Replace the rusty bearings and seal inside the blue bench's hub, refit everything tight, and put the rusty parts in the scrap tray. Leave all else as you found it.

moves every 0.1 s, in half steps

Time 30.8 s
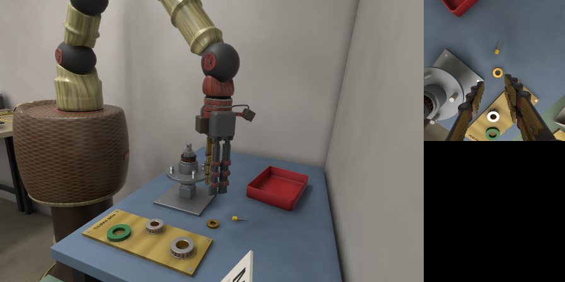C516 R509561384501600500535499406041e442425433

R475400540502554502500
R469406551500552502500
R461418564500552502500
R453438575502550500500
R447464584502546500500
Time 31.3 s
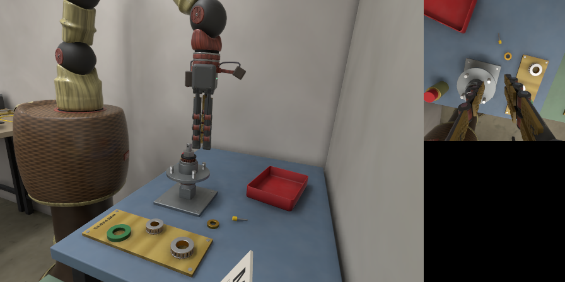C516 R500539398501600499487499401041e429408447

R449502583502540502500
R455536571502532502500
R474556542502520502500
R489558514
R498544502
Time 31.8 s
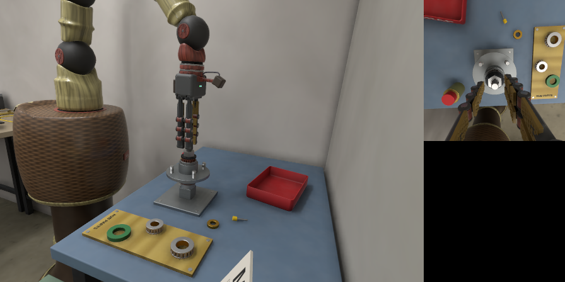C516 R491546412500600499464499407041e426406452

R498528502
R498510502
hold
hold
hold
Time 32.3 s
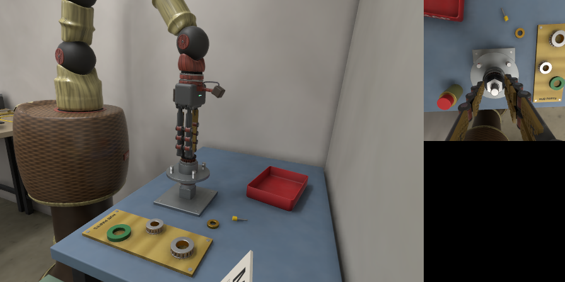C516 R491552412500600500464500407041e428408451

hold
R498498502500500498460
hold
R496496501
hold
